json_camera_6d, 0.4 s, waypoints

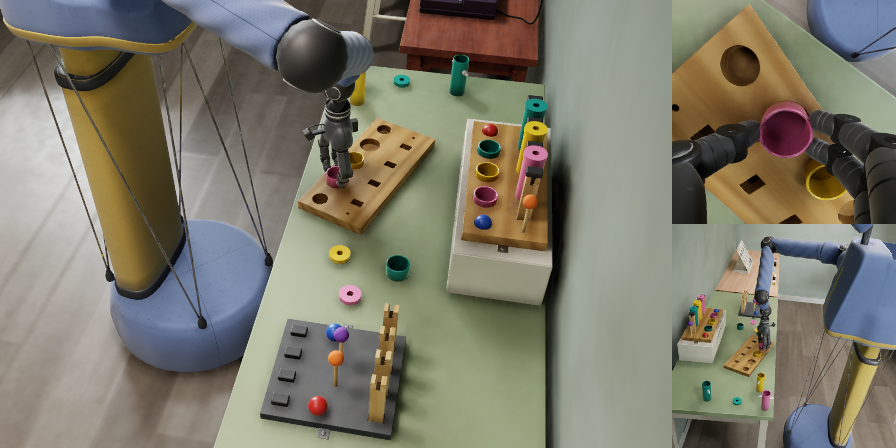R 3 -130 1975, -1 70 71, -32 -67 67, 44, tips 0 -33 176, 15 33 178, -15 33 178. Base. Camera 1353, 1 -71 -70
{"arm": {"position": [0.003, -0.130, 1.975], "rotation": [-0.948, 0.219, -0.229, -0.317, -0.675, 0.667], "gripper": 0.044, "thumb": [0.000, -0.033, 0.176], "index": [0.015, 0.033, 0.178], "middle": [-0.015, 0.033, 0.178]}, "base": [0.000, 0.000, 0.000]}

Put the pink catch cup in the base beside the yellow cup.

{"arm": {"position": [0.002, -0.123, 1.982], "rotation": [-0.948, 0.222, -0.227, -0.317, -0.674, 0.667], "gripper": 0.029, "thumb": [0.000, -0.024, 0.174], "index": [0.015, 0.026, 0.176], "middle": [-0.015, 0.026, 0.176]}, "base": [0.000, 0.000, 0.000]}
